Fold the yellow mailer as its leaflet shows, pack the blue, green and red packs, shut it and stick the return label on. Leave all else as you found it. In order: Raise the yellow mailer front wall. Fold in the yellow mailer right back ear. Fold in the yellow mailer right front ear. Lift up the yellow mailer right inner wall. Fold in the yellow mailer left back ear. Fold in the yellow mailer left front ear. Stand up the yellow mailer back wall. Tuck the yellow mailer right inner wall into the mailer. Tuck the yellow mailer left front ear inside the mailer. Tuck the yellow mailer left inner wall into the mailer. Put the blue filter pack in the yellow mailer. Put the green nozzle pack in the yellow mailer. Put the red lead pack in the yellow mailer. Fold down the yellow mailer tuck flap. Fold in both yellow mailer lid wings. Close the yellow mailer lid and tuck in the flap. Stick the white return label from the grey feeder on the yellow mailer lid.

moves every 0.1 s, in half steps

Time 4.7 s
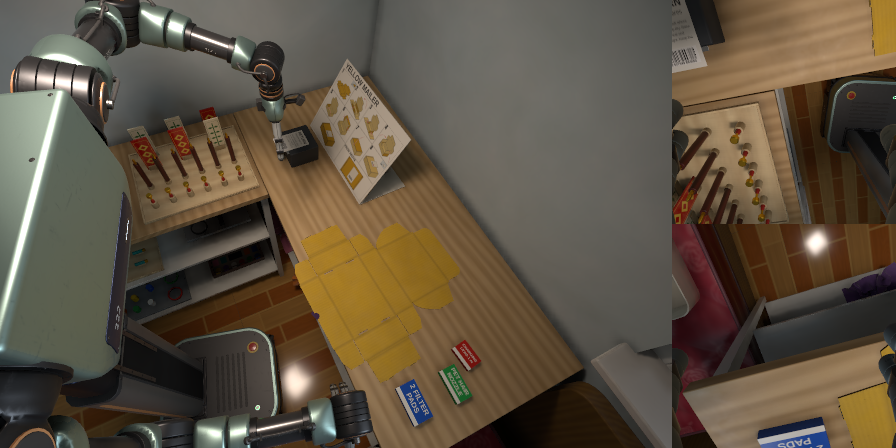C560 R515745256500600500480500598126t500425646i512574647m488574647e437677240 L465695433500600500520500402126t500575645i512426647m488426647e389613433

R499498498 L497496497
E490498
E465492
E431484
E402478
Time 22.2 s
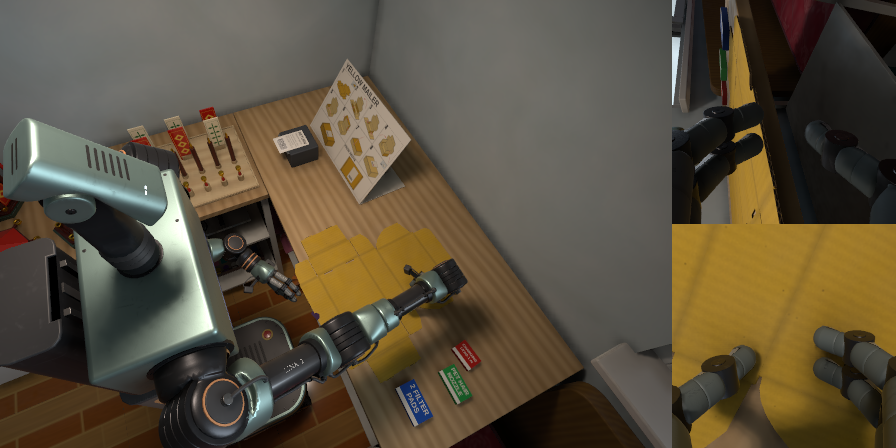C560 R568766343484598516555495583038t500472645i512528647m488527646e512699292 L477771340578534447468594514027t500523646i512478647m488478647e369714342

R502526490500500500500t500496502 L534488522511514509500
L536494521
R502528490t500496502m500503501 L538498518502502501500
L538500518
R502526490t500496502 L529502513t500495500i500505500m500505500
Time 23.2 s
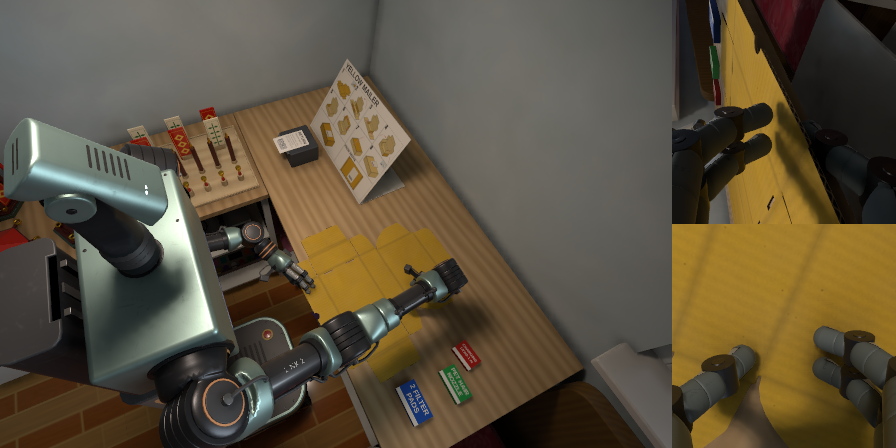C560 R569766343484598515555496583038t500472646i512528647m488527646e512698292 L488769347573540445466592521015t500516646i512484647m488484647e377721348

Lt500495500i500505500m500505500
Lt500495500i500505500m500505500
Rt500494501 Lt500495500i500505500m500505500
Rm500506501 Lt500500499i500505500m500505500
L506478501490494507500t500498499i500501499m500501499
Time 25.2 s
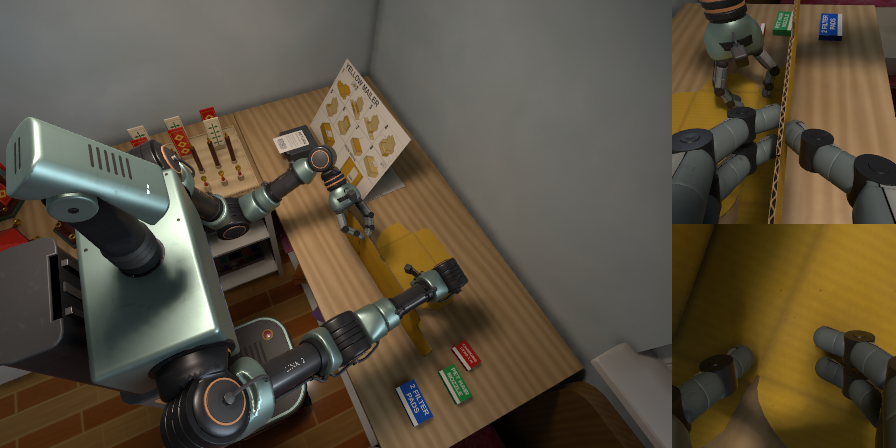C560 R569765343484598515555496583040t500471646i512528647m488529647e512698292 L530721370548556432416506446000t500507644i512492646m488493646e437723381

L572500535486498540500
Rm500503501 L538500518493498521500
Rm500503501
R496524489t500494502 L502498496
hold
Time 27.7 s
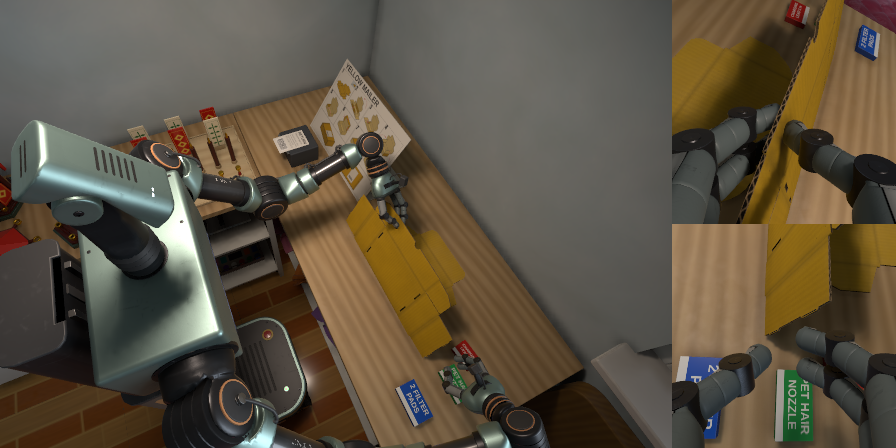C560 R581731284481577560587485548016t500483645i512516647m488516647e516703232 L554726382539563433432471433000t500507644i512492647m488492647e460709388

R497498503 L542544528497478521500t500488495i500512495
L541542526498478519500
L539546525498478519500t500489495i500514493
L536546521498478519500
L523530513499484513500
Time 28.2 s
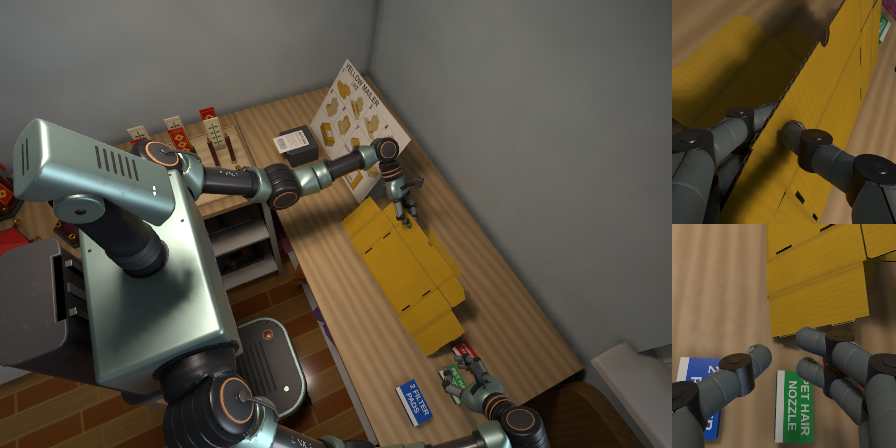C560 R581731284480577560586485548016t500483645i512516647m488516647e516703232 L564737388540568438450459424000t500506644i512490648m488492647e469699390

L506516505i500516492
hold
hold
L495504497
hold
Lt500491496i500518491m500515493
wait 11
Lt500492497i500518490
L493502497
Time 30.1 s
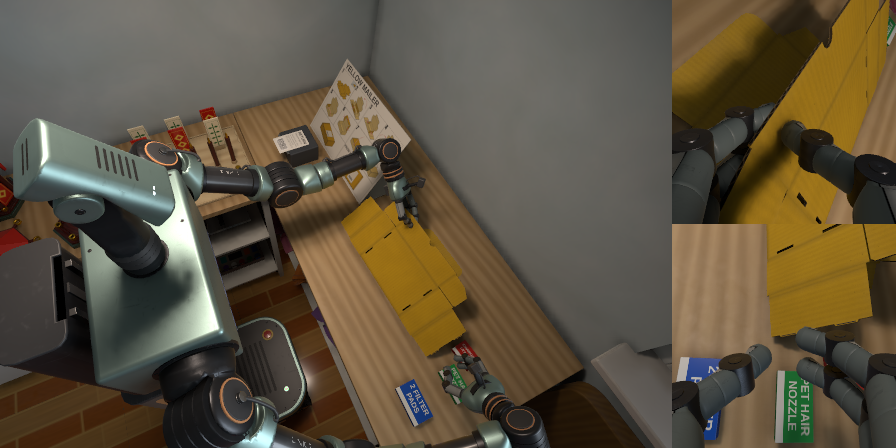C560 R581731284480577560586485548016t500483645i512516647m488516647e516703232 L566738389540569439453458422000t500506644i512490648m488492647e470697391

L477482487502510490500
L454458476505522480500
L434444465505528474500
L424440460507532470500
L415446454506534468500
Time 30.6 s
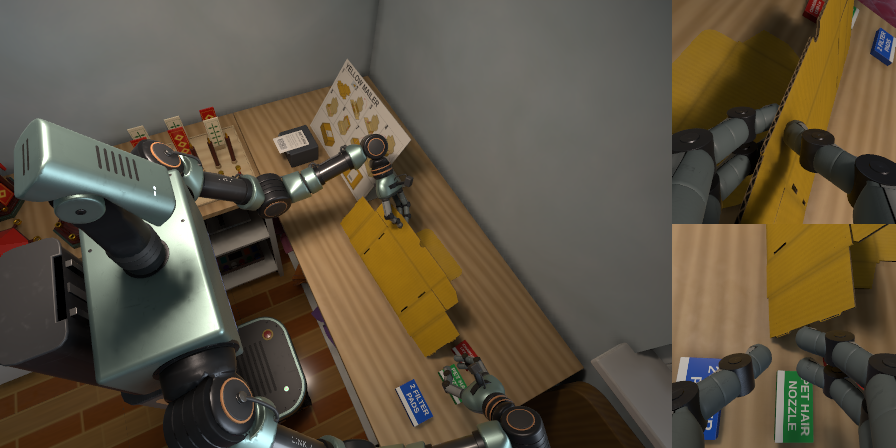C560 R581731284480577560586485548016t500483645i512516647m488516647e516703232 L554728383539564435433471431000t500508644i512492646m488493646e460708388

L408456451507536466500
L406470450510530463500t500490496i500514493
L406484450516518457500
L408494451517508453500
L403506448520504447500
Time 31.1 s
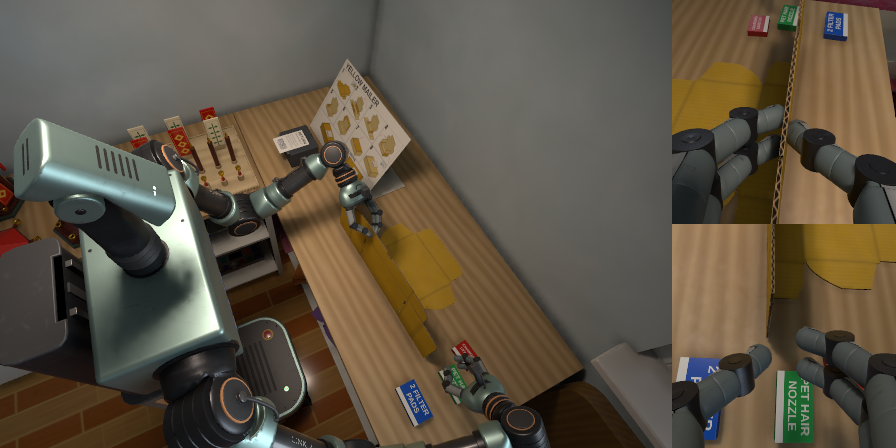C560 R581731284480577560586485548016t500483645i512516647m488516647e516703232 L533721371546558433417502445000t500509645i512494645m488493646e437724381

L402518446522502444500
L405530447524502447500t500488495i500512494m500513493
L411538450525500450500
L415550454527502451500
L419562456533508453500
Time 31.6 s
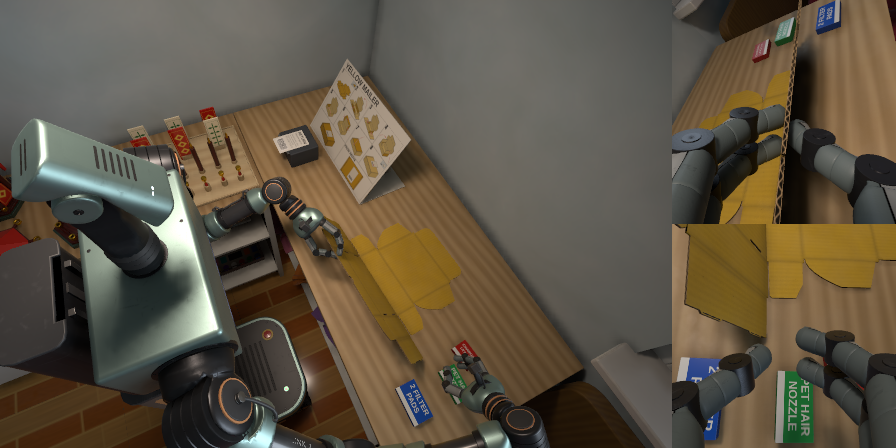C560 R581731284480577560586485548016t500483645i512516647m488516647e517703232 L507730357572541445432557453000t500509645i512494645m488493646e393728361

L427574462538516460500
L438580467541522468500
L453586474541524473500
L466586482540522475500t500487494i500511495
L475580488537520477500
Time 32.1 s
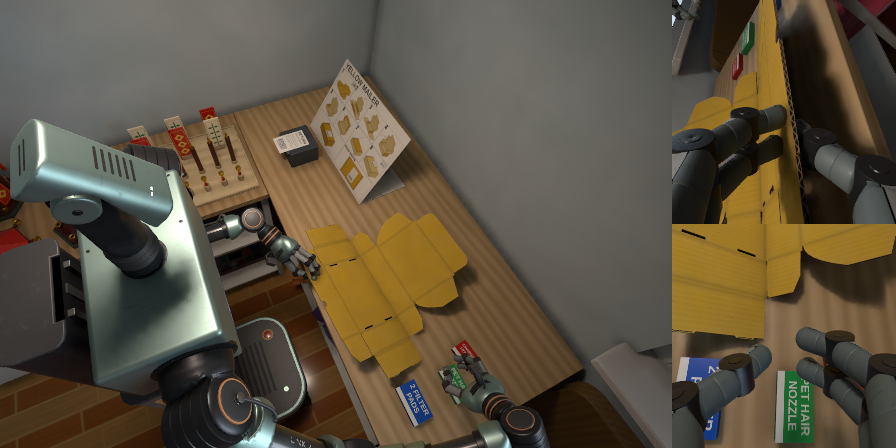C560 R581731284480577560586485548016t500483645i512516647m488516647e517703232 L493750349575538445447584486000t500509646i512495645m488494646e376720350

L482572492534520478500
L484574492533520480500
L485570493531518481500
L489540495518510489500t500485493i500510495m500510495
Lt500485492i500511495m500511496
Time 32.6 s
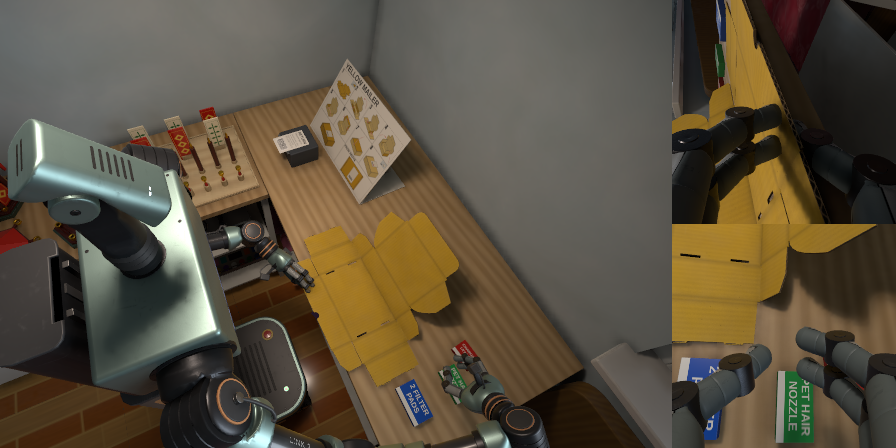C560 R581731284480577560586485548016t500483645i512516647m488516647e517703232 L488767347574539445466592519000t500507645i512491646m488492645e376720349

hold
Li500509497m500510497
hold
hold
R496496500
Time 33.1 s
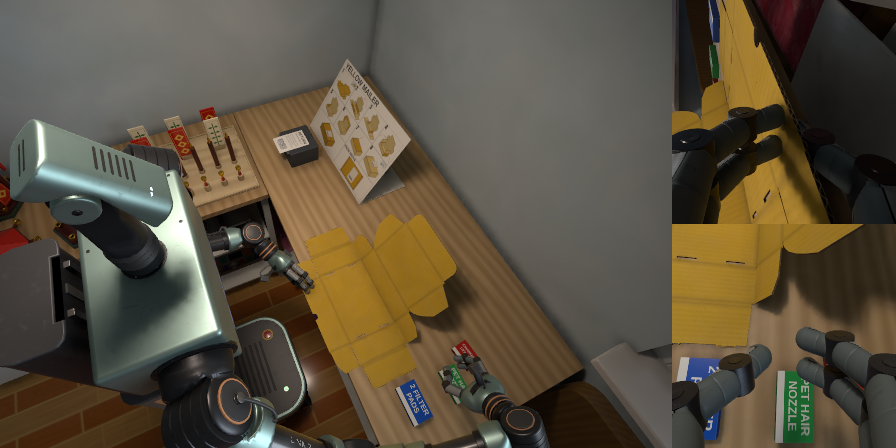C560 R581731284480577560586485548016t500483645i512516647m488516647e517703232 L488770347573540445466592521000t500509646i512493646m488493646e376720348

R496496500
hold
R497498501
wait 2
R484510517500494500500
R468522536500486500500
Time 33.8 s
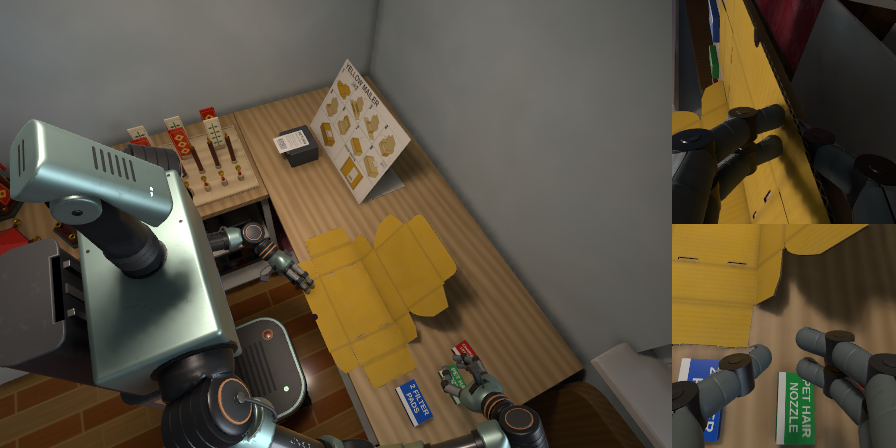C560 R580731284480577560586485548016t500483645i512516647m488516647e516704233 L488770347573540445466592521000t500509646i512493646m488493646e376720349

R453534555499482497500
R441542565497478497500
R432548570499476497500
R432548572499478497500
R432546570500480496500
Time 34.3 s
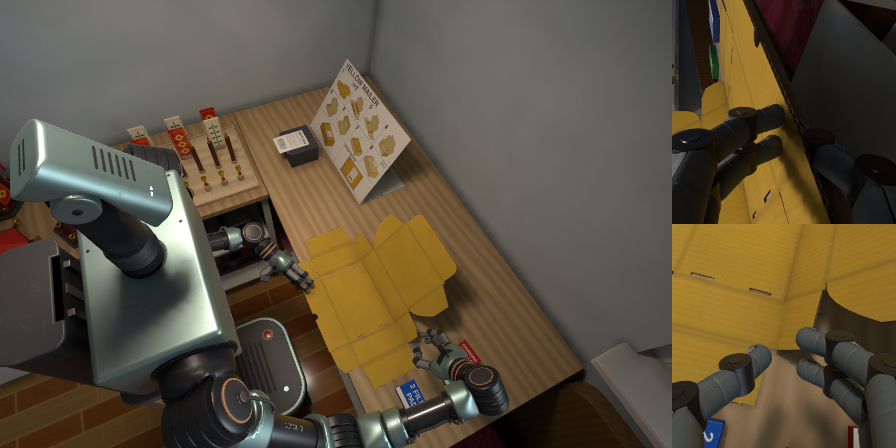C560 R564743302470579554574484565016t500483645i512516647m488516647e508714245 L488770347573540445466592521000t500509646i512493646m488493646e377720348

R430546571502480496500
R431544569502482496500
R431542567502484496500
R430542567502486496500
R428542566502486496500
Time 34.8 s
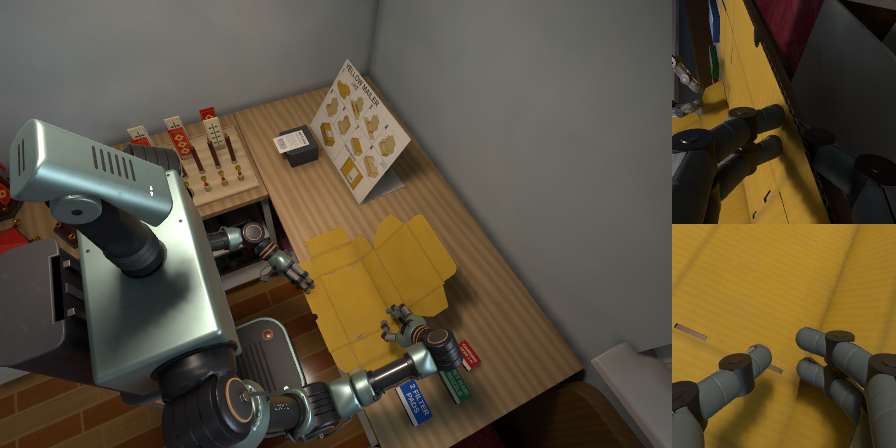C560 R548755319464579550563480575016t500483645i512516647m488516647e494722261 L488770347573540445466592521000t500509646i512493646m488493646e377720348

R440532554502488496500
R456522539
R475512521501496498500 L500500500
hold
hold
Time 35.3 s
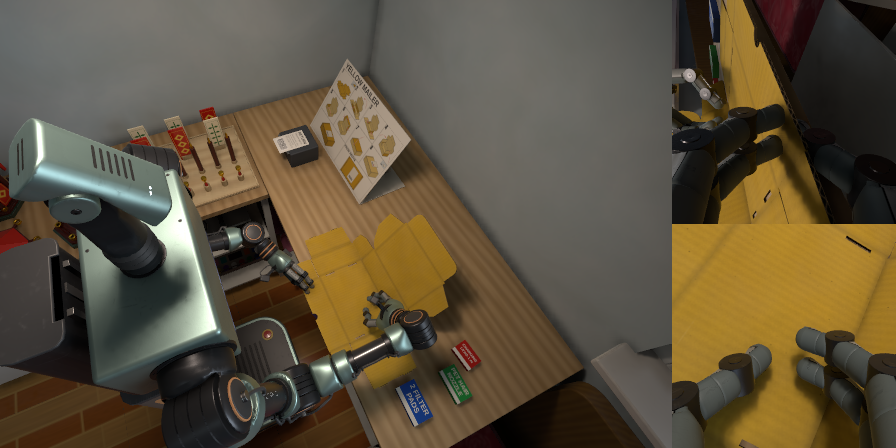C560 R536762331463579548556478580016t500483645i512516647m488516647e486724269 L488770347573540445466592521000t500509646i512493646m488493646e377721348

hold
hold
R500500500
R503500499 Lt500483491i500508497m500511496
hold
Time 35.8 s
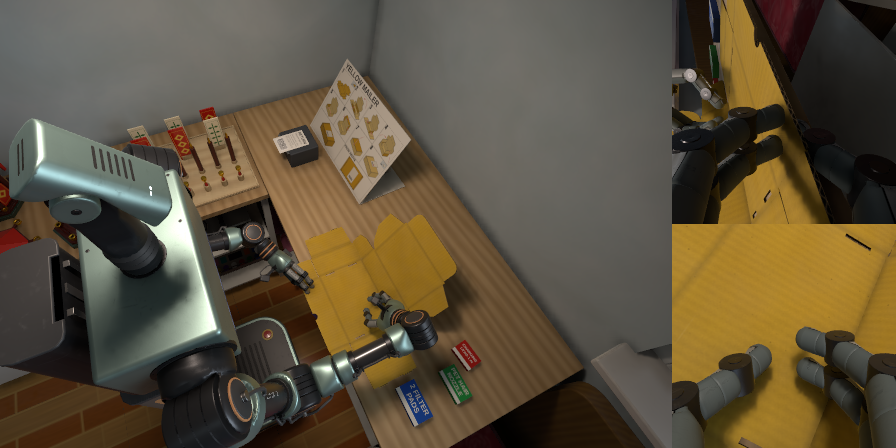C560 R536762330463579548556478580016t500483645i512516647m488516647e486724269 L488770347573540445466592521000t500509646i512493646m488493646e377721349

hold
hold
R498508499
R498526499
R498532499
R500524500
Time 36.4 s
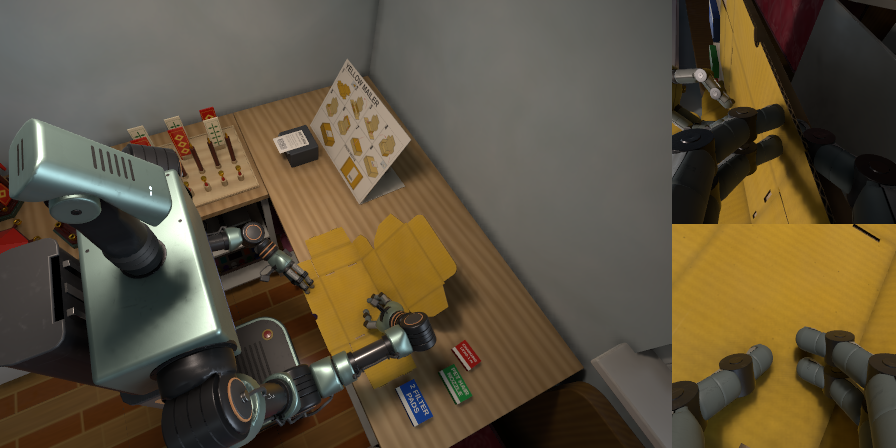C560 R536765330462579548556478580015t500484645i512516647m488516647e486724269 L488770347573540445466592521000t500509646i512493646m488493646e377721349

R500520500500502500500
hold
Rt500498502
R500520500
Rm500499500
hold
R502520501t500496503
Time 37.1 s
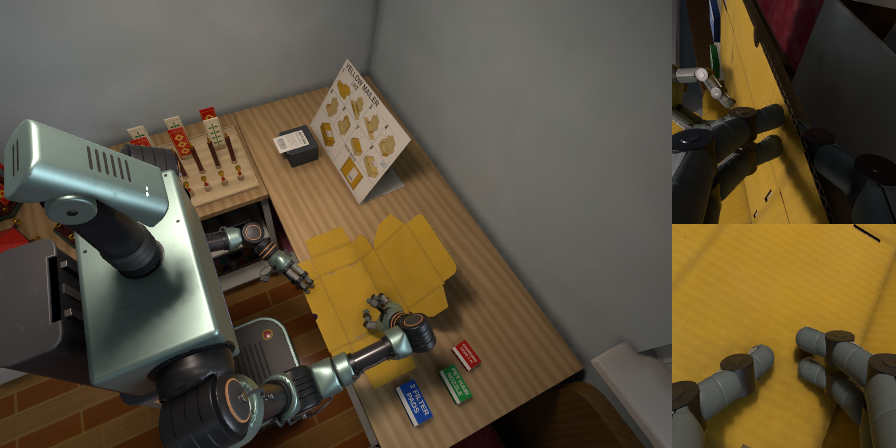C560 R536765330462579549556478580015t500485644i512516647m488517647e486724269 L488770347573540445466592521000t500509646i512493646m488493646e377721349

R502522501 L502492501491498511500
L505478503470490528500
Rt500495503m500498499 L509470504455484541500
L515466507450482545500
Rt500494503 L520466509451482544500i500506498
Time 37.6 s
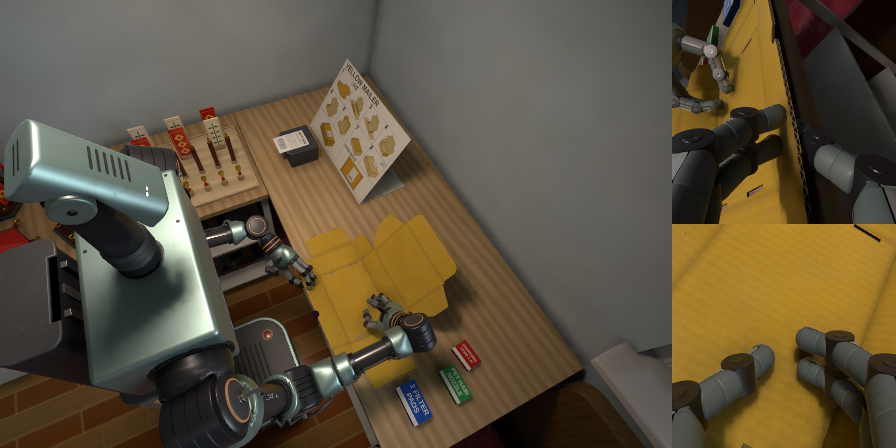C560 R536765330462579548556479580014t500485645i512516647m488516646e487724269 L490764348568542440439578487000t500509646i512494646m488494646e379722351

R502520501 L524468511450478545500
Rt500493503 L527474513455474545500
L529474513459474547500
R500520500t500492503m500500501 L532478512461478550500
Rm500501501 L534484511463482556500t500483491m500512494
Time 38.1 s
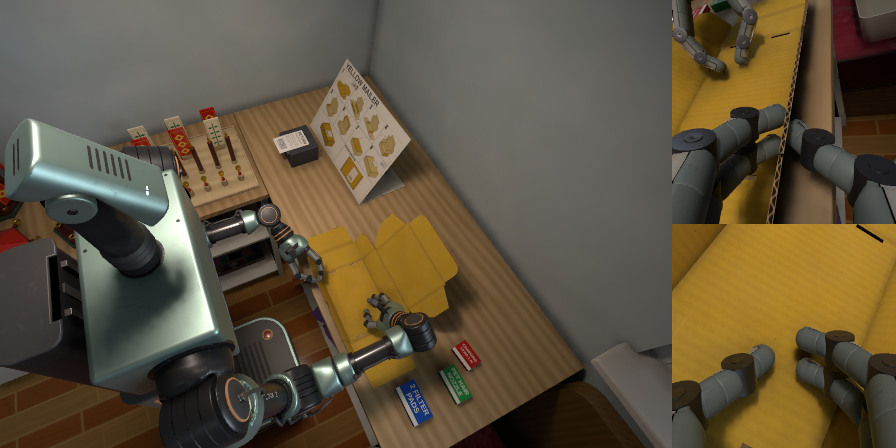C560 R536765330462579548557478580013t500485645i512516647m488515646e487724269 L496759351560548436420532449000t500508645i512494646m488493647e387726357

L536490512467486557500
Rt500491504 L538494513468488560500
L536500512470488561500
Rt500490504 L536506512473486563500t500484492m500514493
R496522498 L534512511477484564500
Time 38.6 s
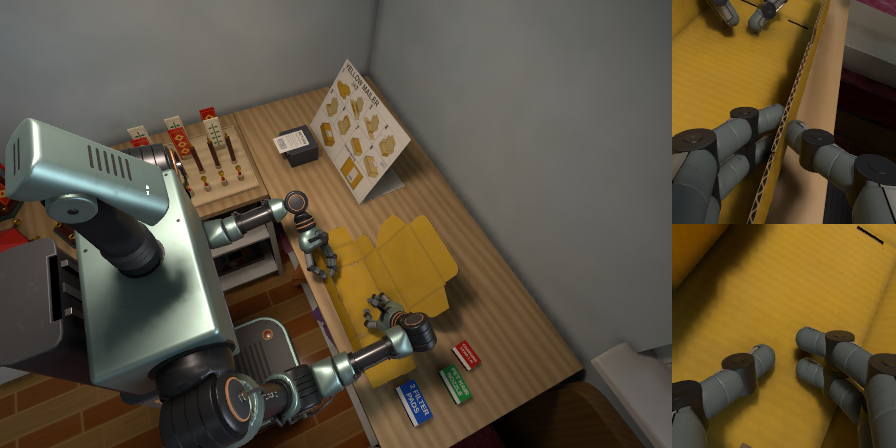C560 R536765330462579549556478580013t500485645i512516647m488515647e487724269 L504759355538558428426472439000t500508645i512494646m488492647e407730364

Rt500489504 L533518511479484565500
R498522499t500488504 L523518506484488550500
Rm500501501 L513512501491494524500
Rt500487504
L502506496501498503500
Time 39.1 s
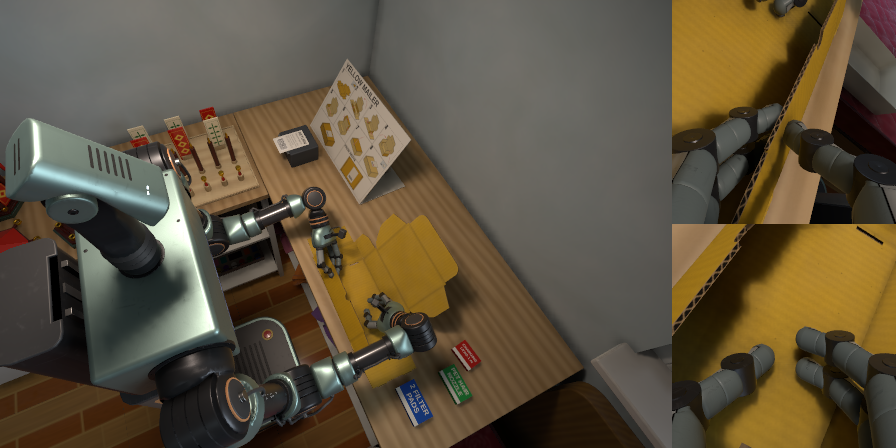C560 R536765330462579549556478580013t500485645i512516647m488515647e487724269 L507761356526559424442447438000t500507644i512493647m488491647e420729368

Rt500487504m500502500 Lt500486493m500516492
Rt500486504
hold
hold
Rt500486504m500499500
Rt500485504
hold
hold
hold
Rt500486504
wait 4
Lt500487493m500517491
hold
L498502495505502489500
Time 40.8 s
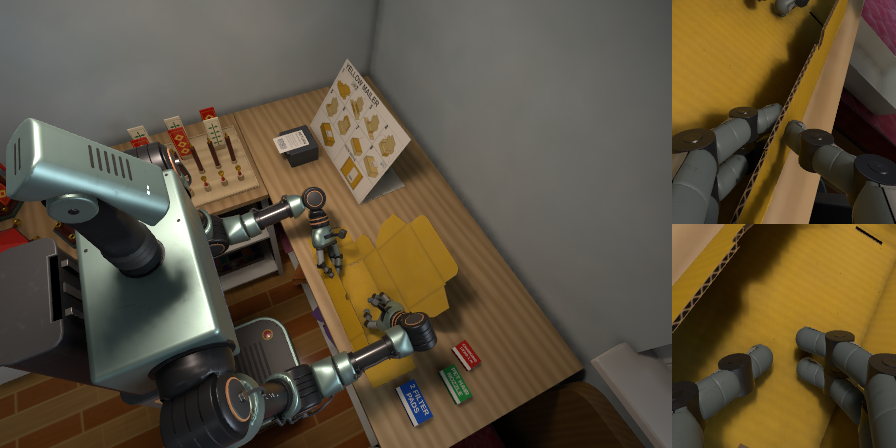C560 R536765331462579549557478580015t500484645i512516647m488516647e487724269 L507761356526560424442447438000t500507644i512493647m488491646e420729367

L488496492512508470500
Rt500487504 L481490489516512455500
L479490488518512451500
L480492486518510451500
L482494487518510451500
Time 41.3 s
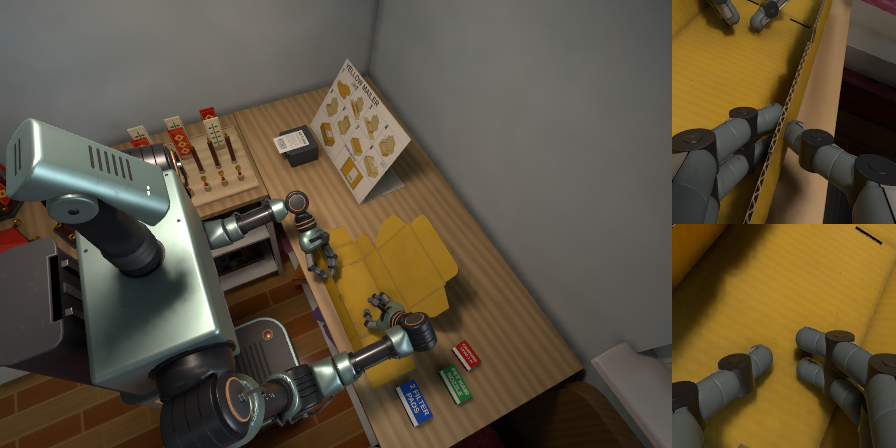C560 R536765331462579549557478580015t500484645i512516647m488516647e487724269 L502758354542557429423482439000t500507644i512493647m488491646e406730363

L480496486520510452500
L480500486522510453500
L484500488519508463500
L493498492510504483500t500488494i500508496
hold
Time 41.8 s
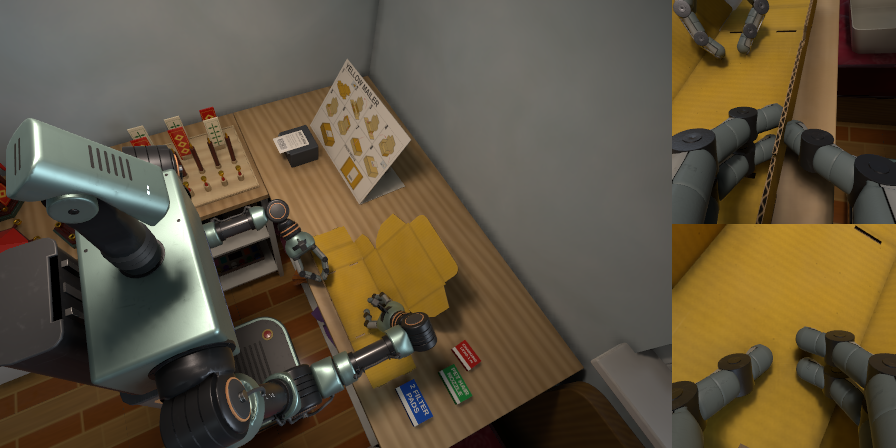C560 R536765331462579549556478580015t500484645i512516647m488516647e487724269 L498758352556551434419519445000t500507644i512493647m488492646e393728359

L503498499
hold
R501494498t500488505m500501500
R498484499
R506476501504496495500t500492503
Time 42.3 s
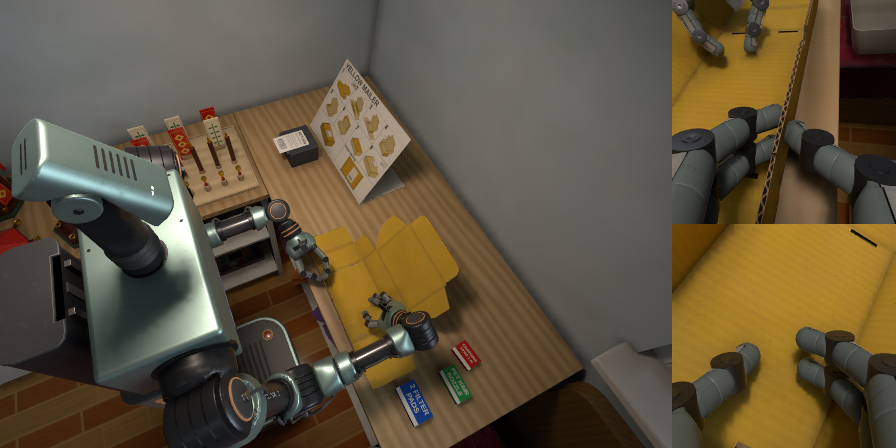C560 R537764330462579548557479580024t500475649i512516647m488516647e487724269 L499758352556550434419519445000t500507644i512493646m488492646e393728359

R523468502514492489500t500498500
R548452505522488481500t500508497
R567438507530484474500t500510497m500499500
R576428507534482469500t500509497
R575424504532484469500
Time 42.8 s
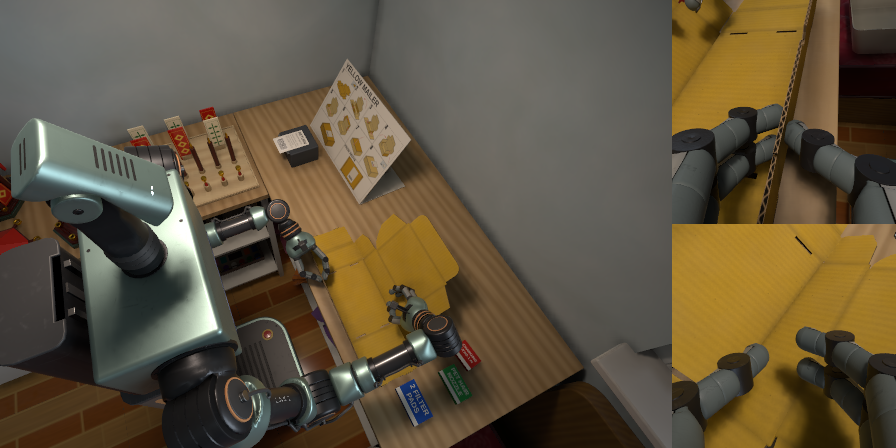C560 R553748332471573562538449577017t500482646i512516647m488516647e497720265 L499758352556550434418519445000t500507644i512493646m488492646e393727359

R572418502529484470500
R568416501529484470500
R565414497530486468500
R560412495530488468500
R552418493526490472500
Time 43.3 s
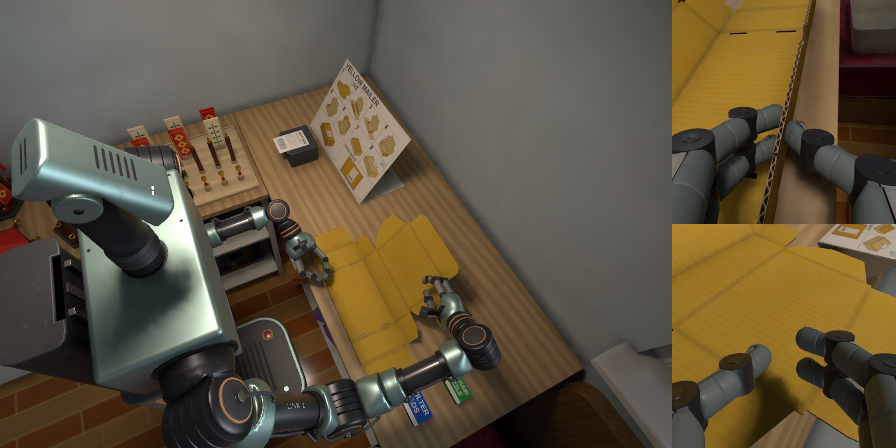C560 R570727332481562576511424565016t500483646i512516647m488516647e510713260 L498758352556550434418519445000t500507644i512493646m488492646e393727359

R538434493519494478500
R524456496512496484500
R507480499
Lt500488495m500517491
R498500499
R498500499
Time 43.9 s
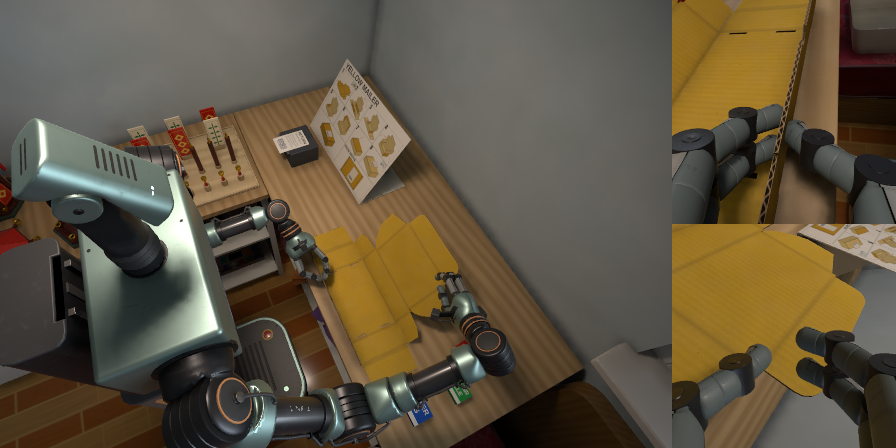C560 R576717331485557581500418557016t500483646i512516647m488516647e514709258 L498758352556550434418519445000t500508645i512493646m488492646e392727359

L497498503500498500500 B500500499
L494498508 B500499496
L491500516500496500500 B499497491
L486500522500494500500 B499495486
L483498528500492500500 B498494483
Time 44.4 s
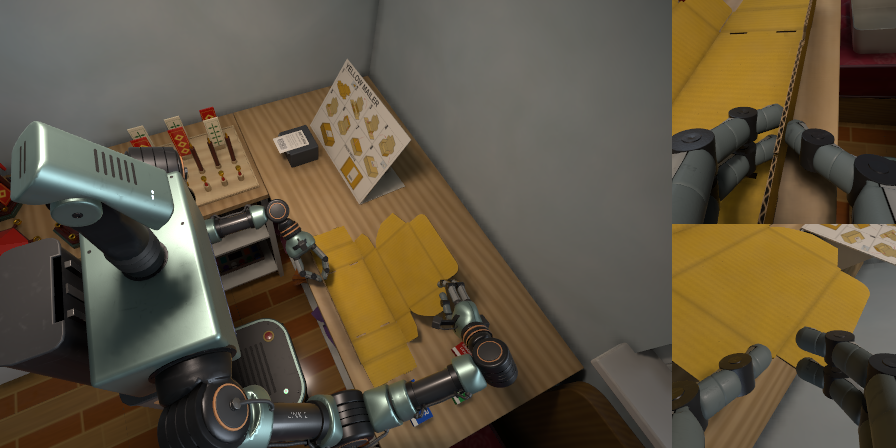C560 R577717325488557581502418557016t500483646i512516647m488516647e513709254 L498758352556550434419519445000t500508645i512493646m488492646e391727362

L483498530500492500500 B498494482
L482500532500492500500 B498494481
L480500533500492500500 B498494480
L482500531500492500500 B498494481
L485498524500494500500 B499495485
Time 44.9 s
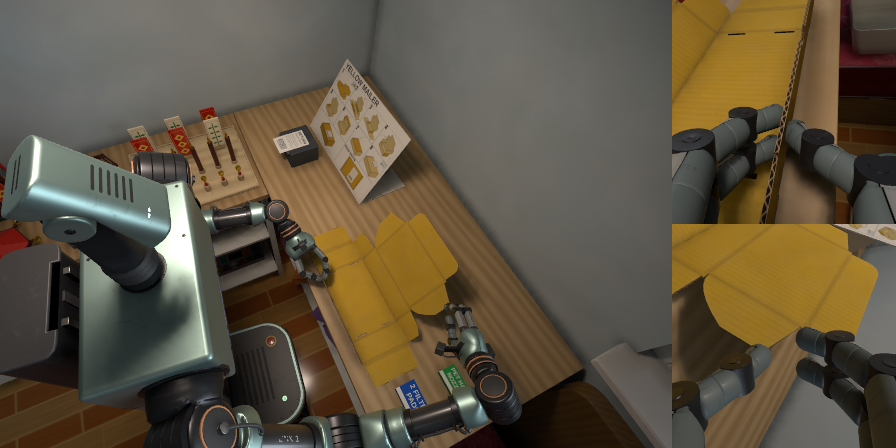C560 R579717312493557582505418557016t500483646i512516647m488516647e510709244 L498758352556550434419519445000t500508645i512493646m488493646e388723372

L489498519500496500500 B499496488
L494498513 B499498493
L496500505500498500500
hold
hold
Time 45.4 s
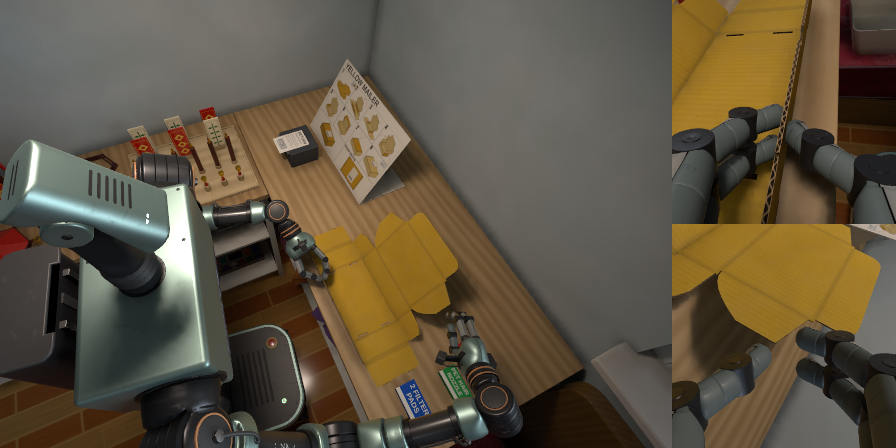C560 R579717307495557582507418557016t500483646i512516647m488516647e509709241 L498758352556550434419519445000t500508645i512493646m488493646e388721375

hold
hold
L498496499
hold
hold
hold
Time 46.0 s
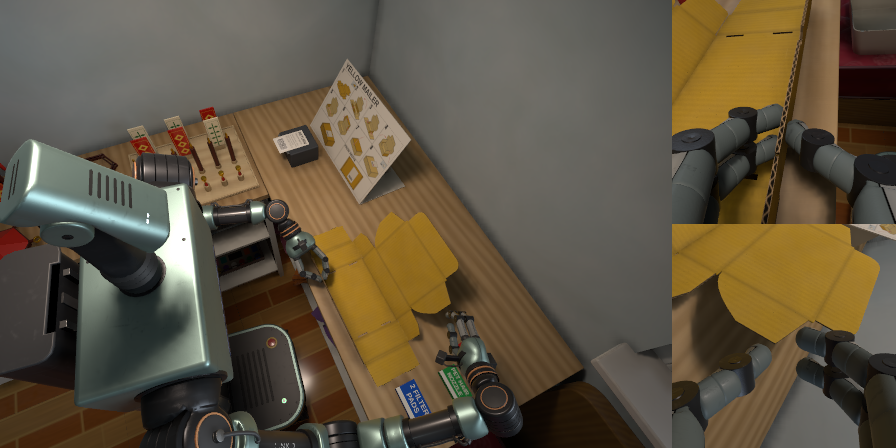C560 R579717307495557582507418557016t500483646i512516647m488516647e509709241 L498758352556550434419519445000t500508645i512493646m488493646e388721375

R501514498499504508500 Lt500490496i500506498m500514493
R503532499497510516500 L498500499t500496498i500502499m500505497
R503552499496514526500 Lt500501500i500499500m500499500
R503564497494516532500 L501500496501500503500t500502500i500498500m500498500
R499572496493518534500 L509506486507506511500t500503500i500497500m500497500
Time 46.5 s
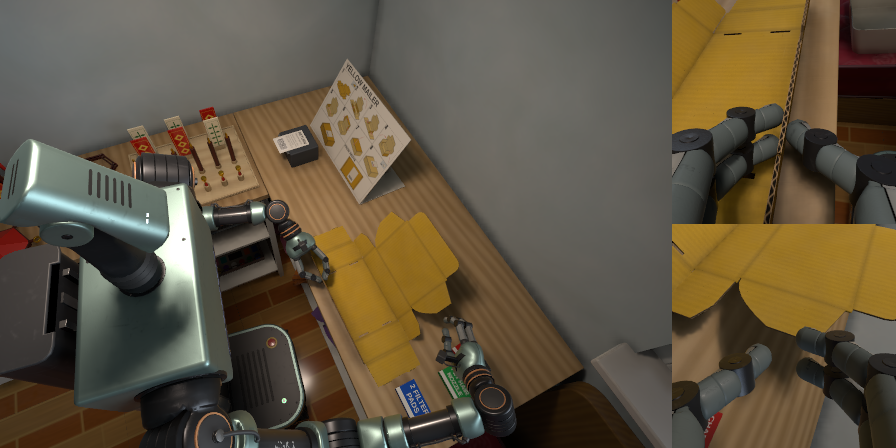C560 R580728307492558581526423558016t500483646i512516647m488516647e508710242 L498758351556551434418519445001t500509645i512492646m488491646e388721375

R495572496493520534500 L516510476512512521500t500504500i500496500m500497500
R491574495491518535500 L521512469516512528500t500510500i500491500m500491500
R489574494491518535500 L521514469517512531500t500509500i500491500
R485570495491518533500 L520512471516512528500
R478570495490518532500 L517510472515512526500t500496500i500504500m500504500
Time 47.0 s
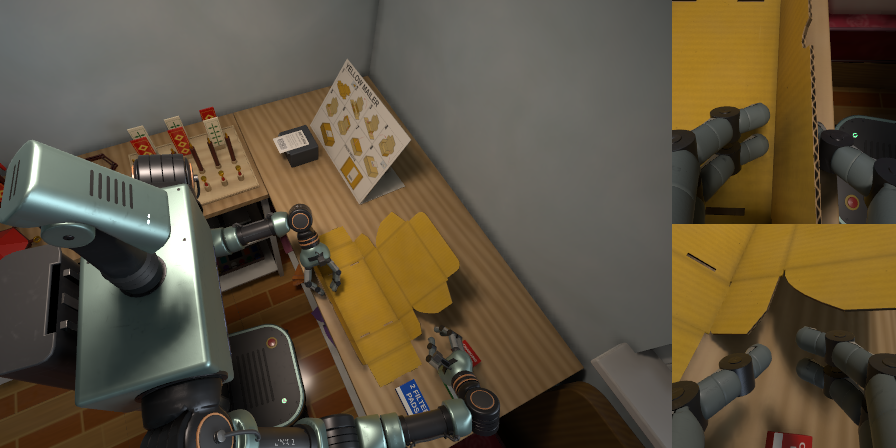C560 R577750305486561578561443555016t500483646i512516647m488516647e507711244 L504763343532572438410504457021t500520645i512482646m488482646e407729358

R480556496491514527500 L511508480509508518500t500496500i500504500m500504500
R484542497494510519500 L503504490504504508500t500496500
R490520499496506511500 L499502497t500495500i500504500m500504500
Li500504500
Lt500496500i500504500m500504500
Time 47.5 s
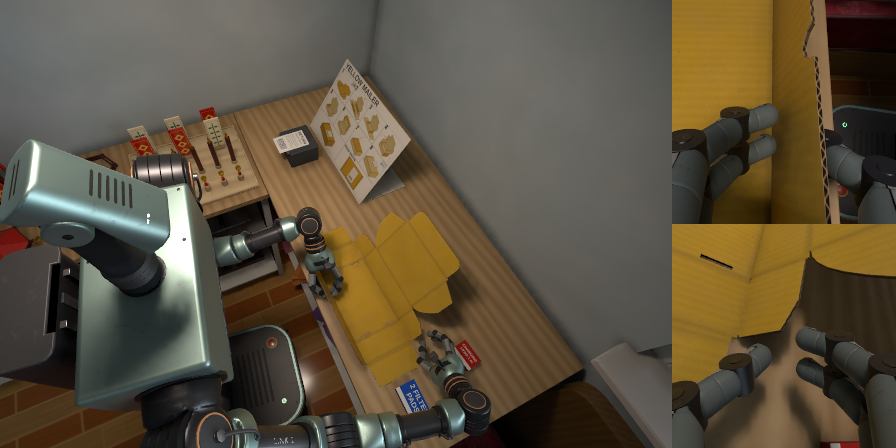C560 R575758305483561577572454552016t500483646i512516647m488516647e507711245 L505764341526575439408500460008t500513645i512488646m488488646e414730352

Lt500495500i500505500m500504500
Lm500504500
R498498499 Lt500501500i500505500m500499500
Lt500496498i500502499m500503499
Lt500488494i500507496m500509496
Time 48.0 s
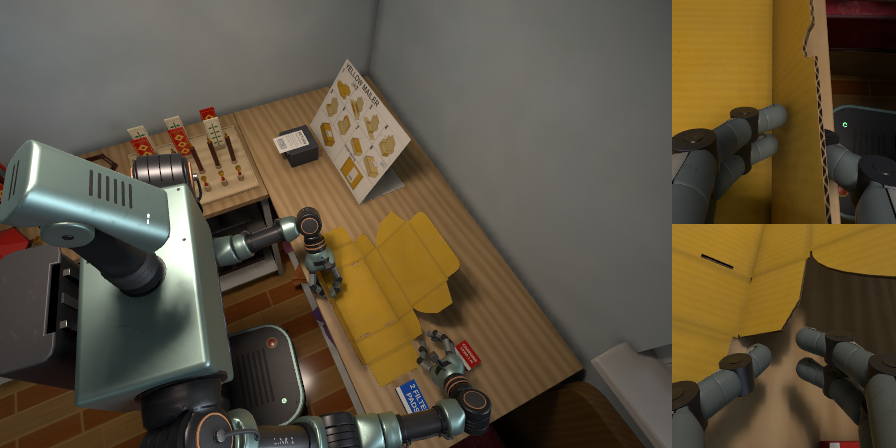C560 R575758305483562577572454552016t500483646i512516647m488516647e507711245 L505764341526575440408500460002t500511645i512494646m488489647e414730352

Lt500481490i500512493m500515493
Lt500480489i500513493m500517492
Lt500481490
hold
hold
R496498501
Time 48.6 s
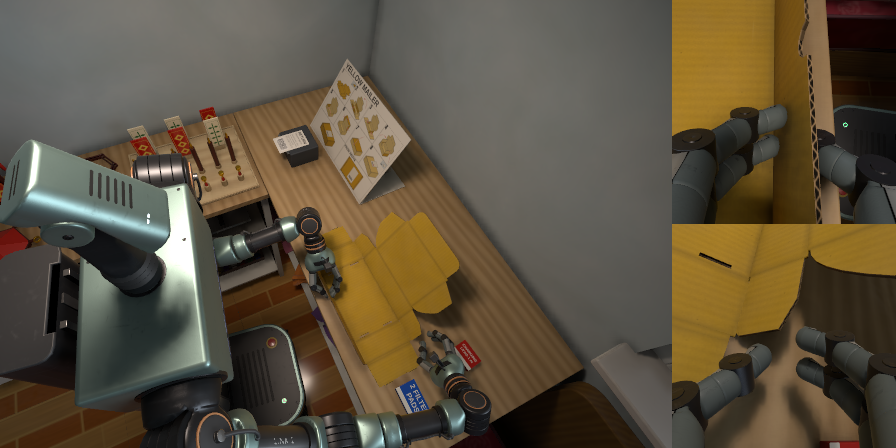C560 R575758305483562577572454552016t500483646i512516647m488516647e507711245 L505764341527575440408500460000t500508644i512495645m488491646e414730352

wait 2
R498496499
hold
R503498503506502494500 L497506501
R512498508517504487500 L497516501
R509508524519504485500 L497520501
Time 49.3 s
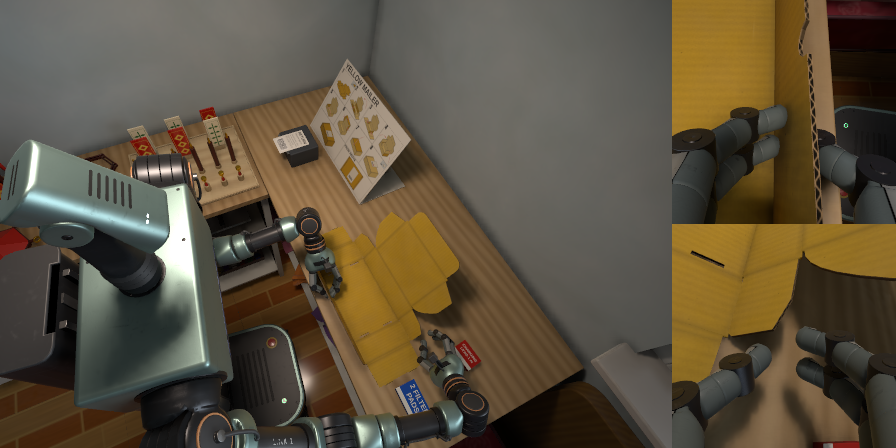C560 R576758306487558581570448549016t500483646i512516647m488516647e506712244 L505764341527575439408501460000t500508644i512495645m488491645e414729352

R497526549511504493500
R481524551501506504500 L497518501
R471498518495510515500
R466482489489518528500
R467482485484528543500
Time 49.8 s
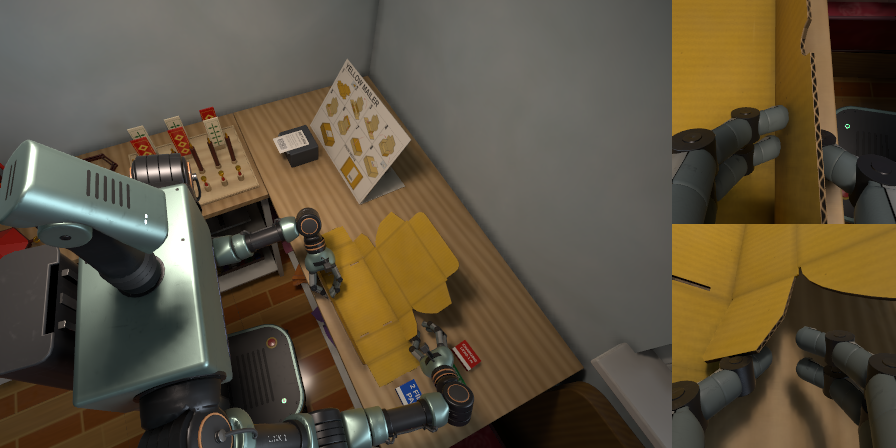C560 R571760312490557582578453542015t500483645i512516647m488516647e500716247 L505765341528574439408501460000t500508644i512496644m488492645e414729353

R472486489481534551500
R471488493479534552500
R470490496480536550500t500499500
R468494500480538550500
R467496506478538550500
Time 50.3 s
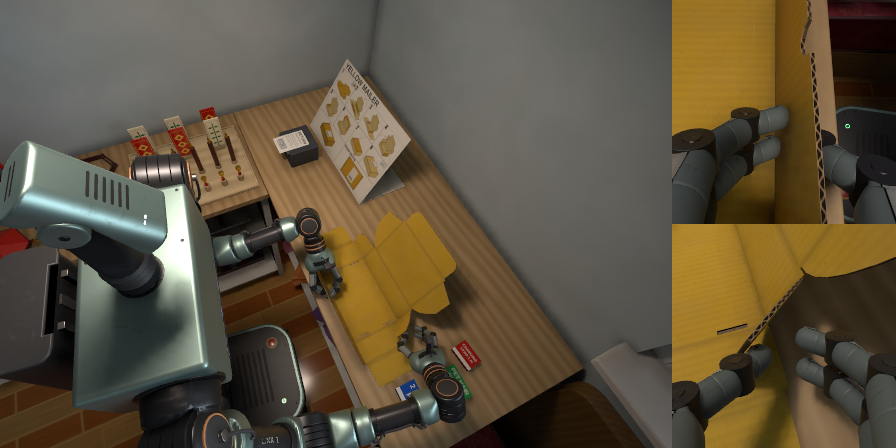C560 R563758310487566574599501516015t500483645i512516647m488516647e494720246 L505765341528574439408501460000t500508644i512496644m488492645e414730353

R467496510478540550500
R469498511479540546500
R470500514477542545500
R475500517477544545500
R478500522477544545500
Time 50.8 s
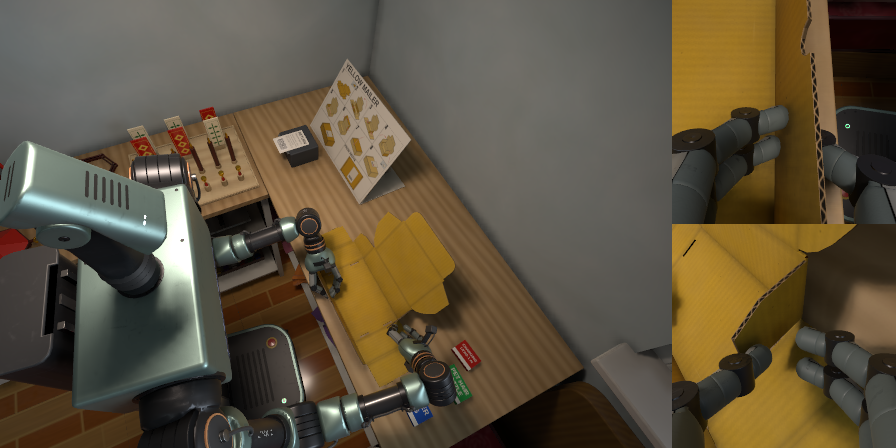C560 R556758312484573566590539478015t500483645i512516647m488516647e489722251 L505765341528574439408501460000t500508644i512496644m488492645e414730353

R482500524477542545500
R486500525478542543500
R488502525478544543500t500499501
R491502527478546543500
R494502525478546543500
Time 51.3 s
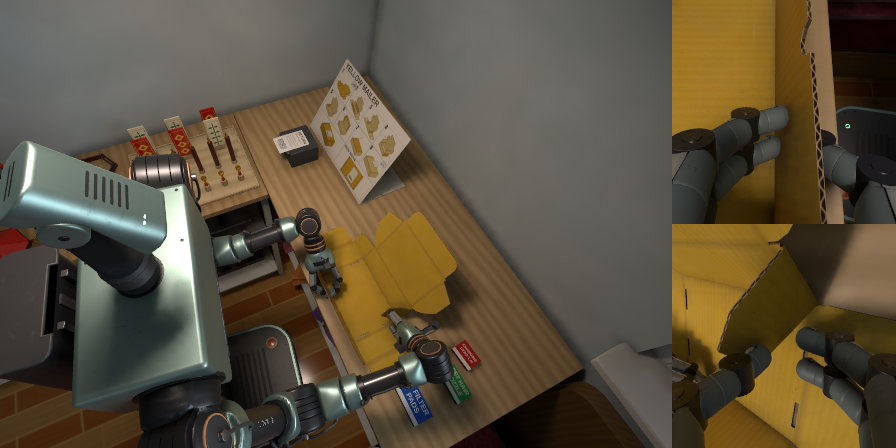C560 R551758319478579558545561435016t500483646i512516647m488516647e489720260 L505765341528574439408501460000t500508644i512496644m488492645e414730353

R498502525476546541500
R500504525475546538500
R502504526475546538500
R505506525473548538500
R507506523471548537500
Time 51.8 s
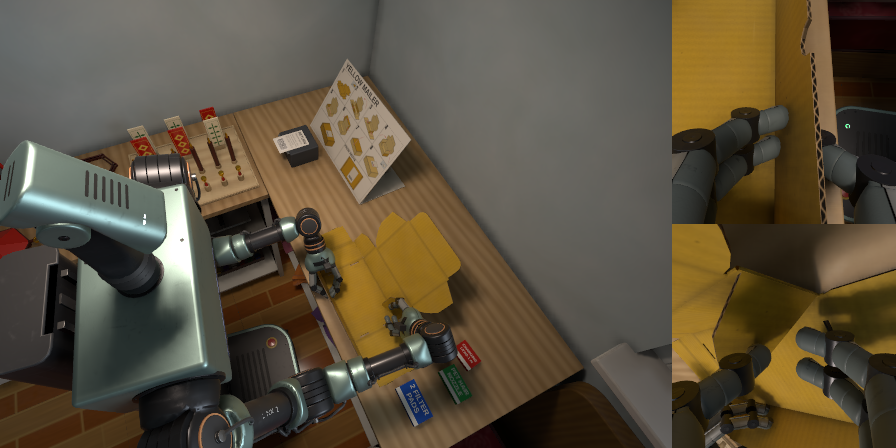C560 R551760325471581551490550414016t500483646i512516647m488516647e494716267 L505765341528574439408501460000t500508644i512496644m488492645e414730353

R507508523471548537500
R508510520472548535500t500500499
R508508515479536527500
R504502508489518513500
hold
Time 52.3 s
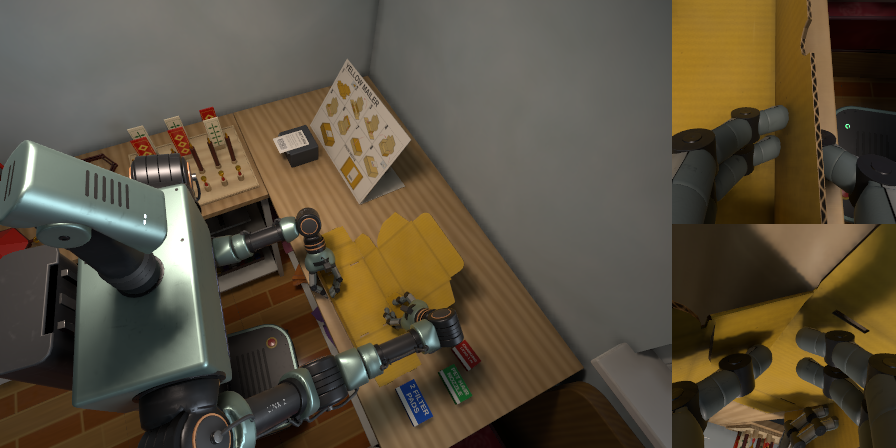C560 R553762329466583545451525417015t500483645i512516647m488516647e500710272 L505765341528574439408501460000t500508644i512496644m488492645e414730353

hold
R500500500
Rt500499501
hold
hold
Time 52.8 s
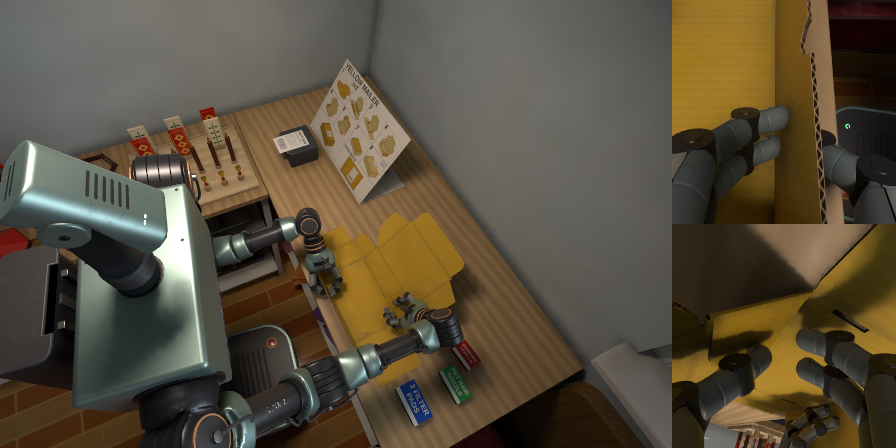C560 R553762329466583545450524417016t500483645i512516647m488516647e500710272 L505765341528574439408501460000t500508644i512496644m488492645e414730353

hold
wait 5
R499490497504492493500
R495474488514476482500
R491462482521464473500
R491456482522462471500
